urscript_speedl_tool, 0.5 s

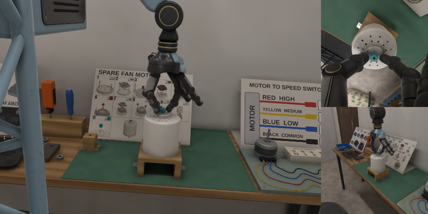R 28 279 850, 0 100 0, 87 0 49, 21, tips 0 -24 176, 30 117 164, 0 21 179, -30 121 160. Base. Camera 1285, 2 32 95, 100 -6 0

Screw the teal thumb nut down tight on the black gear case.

speedl(in_tool([0.000, 0.000, 0.001, 0.00, 0.00, -0.97]), a=5)
rq_move(219)
set_thumb([0.000, 0.000, 0.000])
set_index([0.000, 0.005, -0.004])
set_middle([0.000, 0.000, 0.000])
set_ring([0.000, -0.002, 0.002])
set_base([0.000, 0.000, 0.000])
